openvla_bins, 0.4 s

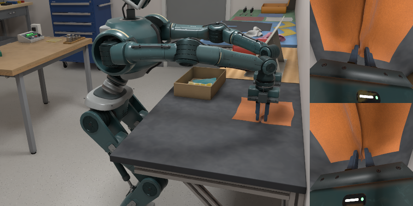R 413 56 1337, 4 93 37, 93 10 -34, 19. L 483 -15 1508, 4 93 37, -93 -11 36, 19. Base. Camera 1358, -4 -93 -37

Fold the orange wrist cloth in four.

127 128 129 128 129 127 28 127 128 129 129 128 128 29 128 128 128
